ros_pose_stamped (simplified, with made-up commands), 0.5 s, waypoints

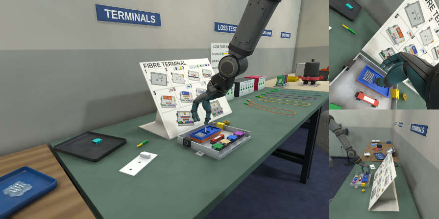R 400 -328 75, 1 0 -100, 69 -72 1, 32, tips 13 18 105, 20 62 106, 6 62 106. Base. Camera 410 302 292, 18 -95 -27, -98 -17 -5
pose: {position: {x: 0.4001, y: -0.3284, z: 0.0747}, orientation: {x: 0.928, y: 0.372, z: 0.005, w: 0.003}}
gripper: {position: 0.0317}
thumb: {thumb_x: 0.0131, thumb_y: 0.0177, thumb_z: 0.1046}
index: {index_x: 0.0201, index_y: 0.0625, index_z: 0.1056}
middle: {middle_x: 0.0056, middle_y: 0.0616, middle_z: 0.1056}
base: {forward: 0.0000, left: 0.0000, turn_left: 0.000}

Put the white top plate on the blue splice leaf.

pose: {position: {x: 0.4643, y: -0.2726, z: 0.0812}, orientation: {x: 0.985, y: 0.170, z: 0.002, w: 0.005}}
gripper: {position: 0.0218}
thumb: {thumb_x: 0.0136, thumb_y: 0.0272, thumb_z: 0.1023}
index: {index_x: 0.0191, index_y: 0.0563, index_z: 0.1044}
middle: {middle_x: 0.0056, middle_y: 0.0555, middle_z: 0.1034}
base: {forward: -0.0001, left: 0.0000, turn_left: 0.000}
